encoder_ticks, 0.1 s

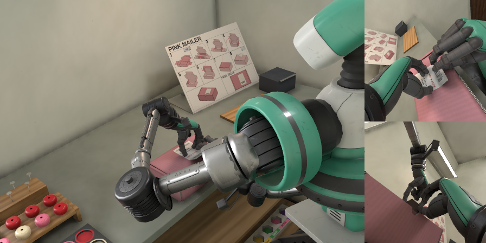R joints 16 -1 -71 87 74 61 -84, 421 175 109, 96 13 -24, 22 14 97, 22, tips 16 25 125, 24 61 126, 7 61 125, -10 40 65, -22 39 59. L joints 45 57 -41 103 89 -70 -39, 475 198 89, 0 0 -100, -34 94 0, 35, tips 16 -21 124, 24 -72 125, 7 -70 125, -10 -40 66, -21 -39 60. Torso joints 282. Base. Camera -503 613 808, 80 -33 -50, -42 -90 -9
2227,2037,1244,3035,2888,2741,1090,22,16,25,125,24,61,126,7,61,125,-10,40,65,-22,39,59,2564,2697,1579,3220,3065,1257,1601,35,16,-21,124,24,-72,125,7,-70,125,-10,-40,66,-21,-39,60,282,0,0,2048

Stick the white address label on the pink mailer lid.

2196,2051,1231,3082,2879,2747,1059,17,14,29,124,24,62,126,7,61,125,-10,40,66,-21,39,59,2560,2697,1575,3215,3062,1259,1599,33,16,-24,124,24,-72,125,6,-72,127,-10,-40,66,-21,-39,60,282,0,0,2048
